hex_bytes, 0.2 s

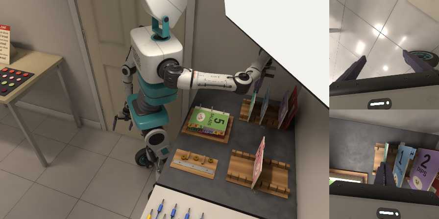R 524 892 1157, -2 100 0, 94 2 -35, 4. L -375 1467 1410, -32 94 -11, 88 34 34, 128. Base. Camera 1860, -1 67 75, 100 2 0

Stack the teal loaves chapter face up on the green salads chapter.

7FF7FD79B800800800FFF800800800800800800000800800800
